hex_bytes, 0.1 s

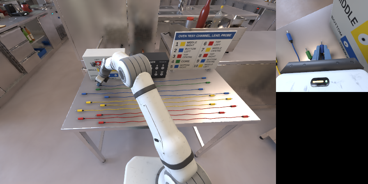R -298 575 648, -49 86 15, 30 0 95, 12. Base. Head 3 46. Camera 591, 0 72 70, 100 0 0

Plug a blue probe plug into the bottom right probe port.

8278007667E07FD835FFF800800800800800
